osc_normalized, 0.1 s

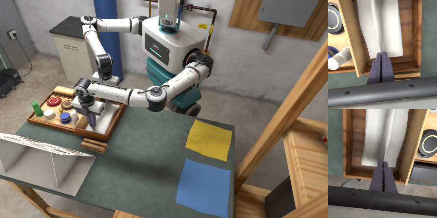R 418 -72 58, 5 -2 -100, 62 -79 5, 3. L 564 41 59, 1 -7 -100, -62 78 -6, 3. Base. Camera 742 747 898, -47 -50 -73, -78 62 7

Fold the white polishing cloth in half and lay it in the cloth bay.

[0.008, -0.010, -0.025, 0.000, 0.000, 0.000, 0.94, 0.011, -0.012, -0.025, 0.000, 0.000, 0.000, 0.94, 0.000, 0.000, 0.000]
